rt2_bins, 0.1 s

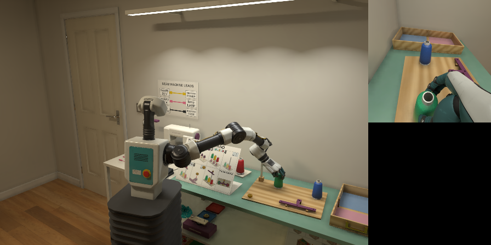R 487 -685 93, 37 -28 -88, -60 -80 0, 39, tips 15 19 124, 24 73 125, 6 73 125, -10 41 59, -21 40 54. Base. Camera -1325 -689 912, 91 32 -26, 33 -94 -2

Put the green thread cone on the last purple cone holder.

0 128 128 128 128 128 128 191 128 128 128 128 128 128 128 128 128 127 128 128 128 128 127 128 128 128
